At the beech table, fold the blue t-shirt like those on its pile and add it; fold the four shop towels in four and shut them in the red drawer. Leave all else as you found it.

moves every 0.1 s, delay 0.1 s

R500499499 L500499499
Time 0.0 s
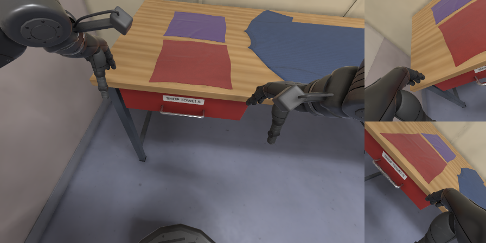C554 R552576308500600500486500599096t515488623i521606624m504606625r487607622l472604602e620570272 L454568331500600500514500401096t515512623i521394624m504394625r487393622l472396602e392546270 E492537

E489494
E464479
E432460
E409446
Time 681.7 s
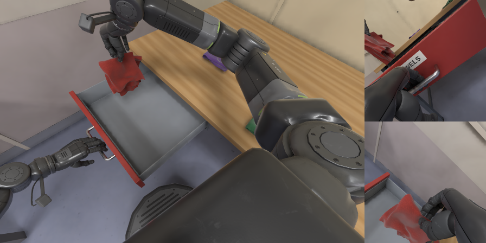C560 R452590359502600498424503564000t517544621i521559625m504557625r487553622l473554609e546566343 L427652296531591529433542439056t515489624i521417626m504418625r487417622l473415609e391601195 E466554

R468514493
R471515495501499501500
R473516496502499502500 Li500501500
R476518498
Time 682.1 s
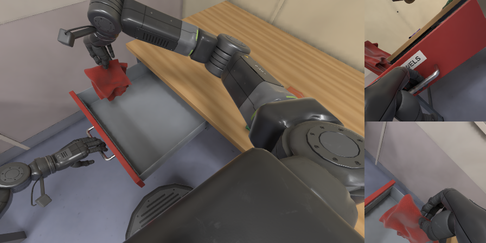C560 R439596357501600499422502563000t517544621i521559625m504557625r487553622l473554609e535569341 L428653296531591529433542439056t515489624i521417626m504418625r487417622l473415609e391601195 E466554

R479521499502499502500
R481525502502499502500
R483530502502499502500
R485533502502500502500e492513493 Li500501499l499504501
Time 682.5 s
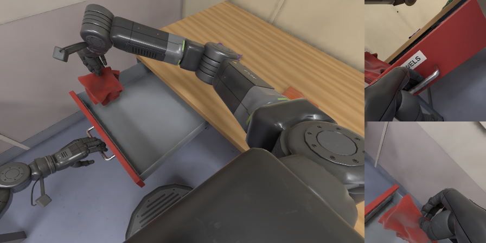C560 R430606357499600501421499562000t517544621i521559625m504557625r487553622l473554609e528573339 L428653296531591529433542439056t515489624i521417626m504418625r487417622l473415609e391601195 E466554

R489534501502500503500
R498532496503500505500
R507530491505500507500
R515528485507501509500
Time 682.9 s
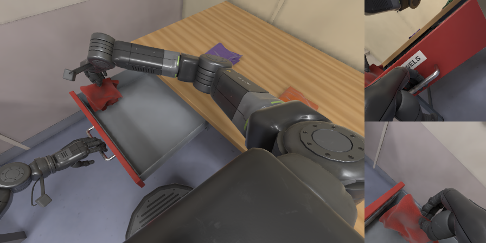C560 R427620357495600504421493561000t517544621i521559625m504557625r487553622l473554609e527579336 L428653296531591529433542439056t515489624i521418625m504418625r487417622l473415609e391601195 E466554

R519526481508501510500 Li500501501
R521526478508501510500 Li500500501
R521524478507501510500
R520523478507501509500
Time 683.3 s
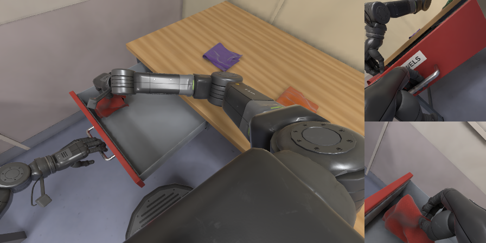C560 R433631350481597515424476561000t517544621i521559625m504557625r487553622l473554609e539591333 L427653296531591529433542439056t515489624i521418626m504418625r487417622l473415609e391601195 E466554

R519521480507501509500e527523484
R518520481507501509500e525521483
R517518482507502508500
R515516484507502507500
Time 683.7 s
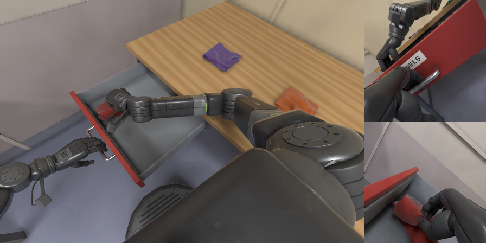C560 R441639342470592525429461559000t517544621i521559625m504557625r487553622l473554609e550601326 L427653296531591529433542439056t515489624i521417626m504418625r487417622l473415609e391601196 E466554

R513514485506502507500
R501499500500500500500 L501499500500500500500
hold
hold
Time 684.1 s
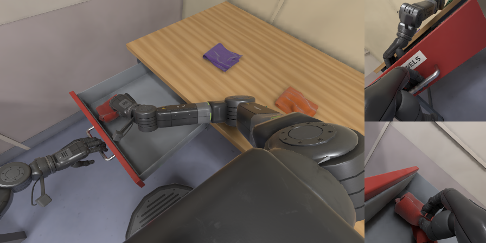C560 R443641341467590529431456558000t517544621i522559625m504557625r487553622l473554609e554604323 L428653297531591529433542439056t515489624i521418626m504418625r487417622l473416609e391601196 E466554

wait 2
R501499500500500500500
Re499497503
Re499494505
Re499492507 Ll500502501
L500499499
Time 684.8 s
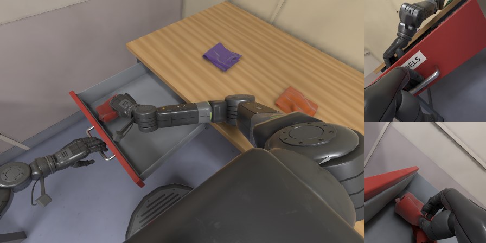C560 R442641341466590529432456558000t517544621i522559625m504557625r487553622l473554609e554604324 L428652296531591529433542439056t515489624i521418626m504418625r487417622l473416609e391601196 E466554

hold
hold
Ll500501500
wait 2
Re497488510
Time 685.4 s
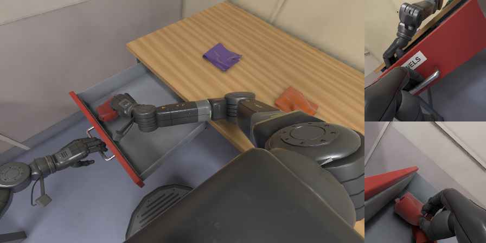C560 R442641341467590529431456558000t517544621i522559625m504557625r487553622l473554609e554602324 L427653296531591529433542439056t515489624i521418626m504418625r487417622l473416610e391601196 E466554

R500499499e494477519
Re491471522
Re490471520 Ll500501500
Re489470519
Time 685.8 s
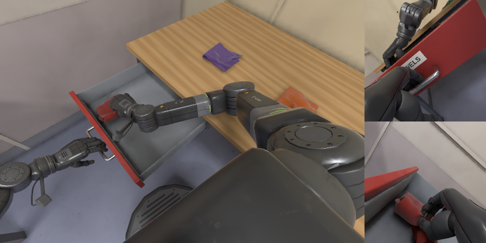C560 R442641341466590529432456558000t517544621i522559625m504557625r487553622l473554609e552595330 L428653296531591529433542439056t515489624i521418626m504418625r487417622l473415610e391601196 E466554

Re487469518
R501499499e485470516
Re483469514 Ll500501500
Re482469512
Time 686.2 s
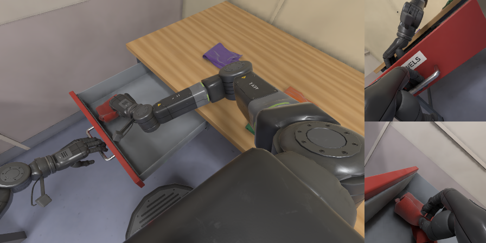C560 R442641341466590529432455558000t517544621i522559625m504557625r487553622l473554609e547583337 L428652296531591529433542439056t515489624i521418626m504418625r487417622l473415609e391601196 E466554

Re480468510
Re478468508
Re478470506
R501499500
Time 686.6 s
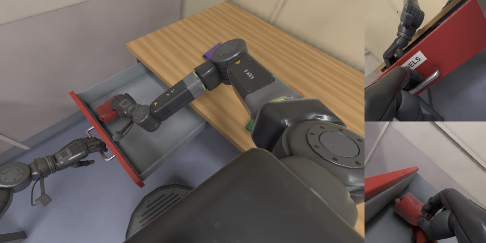C560 R442641341466590529432455558000t517544621i522559625m504557625r487553622l473554609e539571341 L428653296531591529433542439056t515489624i521418626m504418625r487417622l473415609e391601196 E466554

hold
hold
Ll500501500
hold
hold
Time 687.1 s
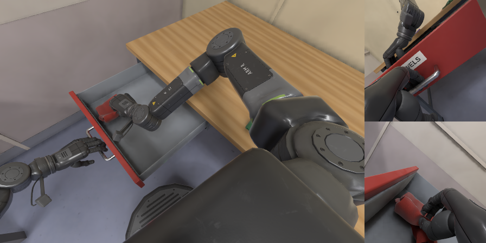C560 R443641341467590529432456558000t517544621i522559625m504557625r487553622l473554609e536566342 L428652296531591529433542439056t515489624i521418626m504418625r487417622l473415609e391601196 E466554

R500497500500500499500
R500495501499500499500e497492501
R499490502497500497500
R498485504496500495500
R497479506494500493500
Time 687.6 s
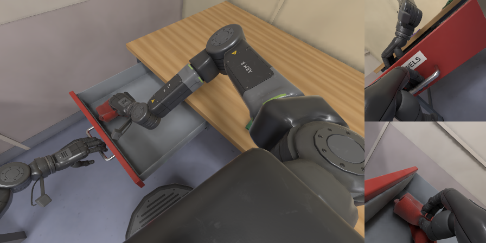C560 R442639341468591527431458559000t517544621i522559625m504557625r487553622l473554609e535563342 L428653296531591529433542439056t515489624i521418626m504418625r487417622l473415609e391601196 E466554

R498476507493501492500
R499473506493501492500e496464502
R500472504493501492500e495462500 Ll501500500
R501472503493501492500
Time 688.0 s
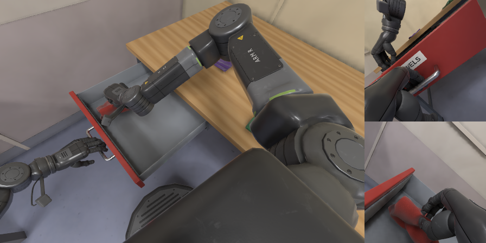C560 R442631344478596519428471563000t517544621i522559625m504557625r487553622l473554609e534552343 L428652296531591529433542439056t515489624i521418626m504418625r487417622l473415609e391601195 E466554

R503472503494501493500
R504472502494501494500 Ll499501500
R505472502494502494500
R505472501494502494500e501470495
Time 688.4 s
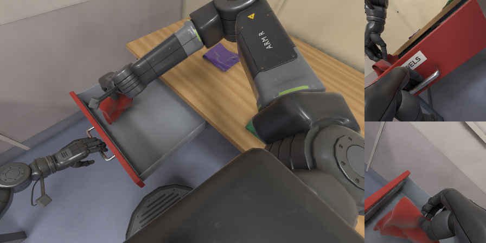C560 R443620345488599511426484566000t517544621i522559625m504557625r487553622l473554609e534539343 L428653296531591529433542439056t515489624i521418626m504418625r487417622l473415609e391601196 E466554

R506473500495502494500e500471494
R507476499496502494500
R507479498496501495500
R506483498497501496500
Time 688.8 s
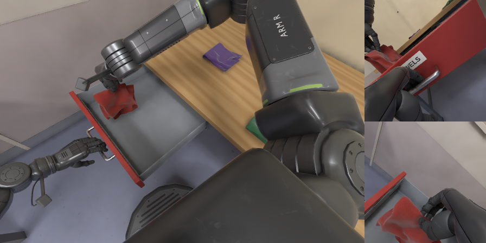C560 R445610345496600504427495569000t517544621i522559625m504557625r487553622l473554609e535528341 L428653296531591529433542439056t515489624i521418626m504418625r487417622l472415609e391601196 E466554

R504489499498501498500
R503494499
R501497500499500499500
hold
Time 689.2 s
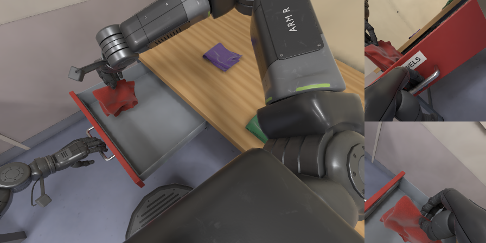C560 R447605344500600501428499569000t517544621i522559625m504557625r487553622l473554609e536524340 L428653296531591529433542439056t515489624i521418626m504418625r487417622l473415609e391601196 E466554

Ll500501501
R501499499
hold
hold
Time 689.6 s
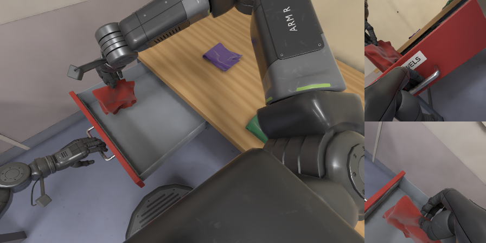C560 R447605344501600500428501569000t517544621i522559625m504557625r487553622l473554609e536524340 L428652296531591529433542439056t515489624i521418626m504418625r487417622l473415609e391601196 E466554

R502499500
R503499500
hold
hold
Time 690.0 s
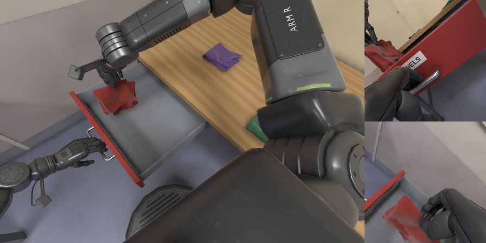C560 R447605344501600500428501569000t517544621i522559625m504557625r487553622l473554609e536524340 L428652296531591529433542439056t515489624i521418626m504418625r487417622l473415610e391601195 E466554

hold
hold
Ll500501500
hold
